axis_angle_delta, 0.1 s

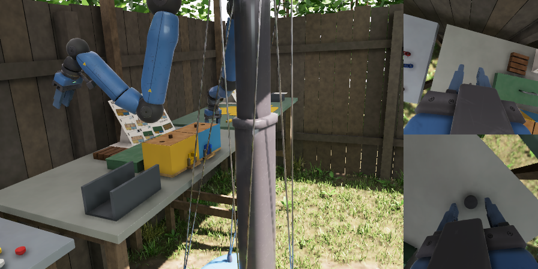R 517 -509 37, 19 -8 -98, -42 -91 0, 64. L 451 433 343, 51 16 -85, 31 -95 0, 32. Base. Camera -750 987 505, 65 -72 -25, -75 -66 -6

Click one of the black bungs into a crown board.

right position: 0.0 0.0 -1.2; rotation: -0.71 -0.69 0.11 0.2
left position: 0.0 0.0 0.0
base: 0.0 0.0 0.0
